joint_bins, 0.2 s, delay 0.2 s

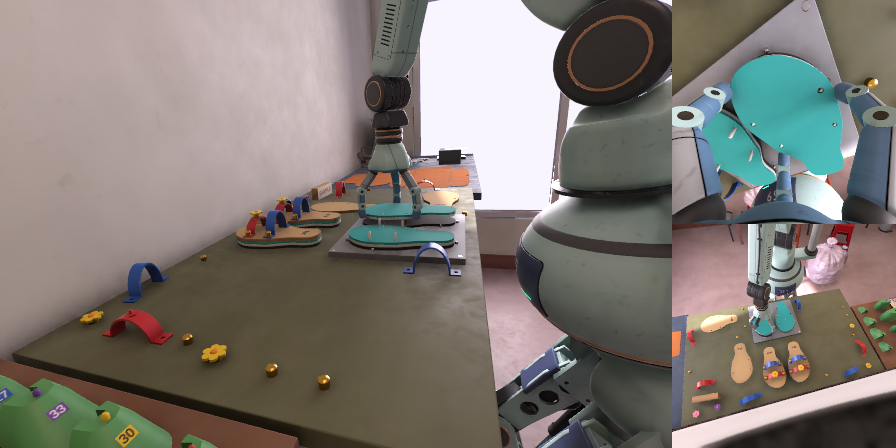R joints 30 23 129 11 21 112, 303 -189 47, 0 -1 -100, -88 -48 0, 121, tips 0 -69 147, 58 33 146, -59 34 147. Torso joints 261. Base. Camera 161 571 254, 33 -90 -29, -94 -32 -8

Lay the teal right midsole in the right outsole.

128 131 128 129 126 127 190 128 128 128 127 127 127 129 128 128 128 128 128 128
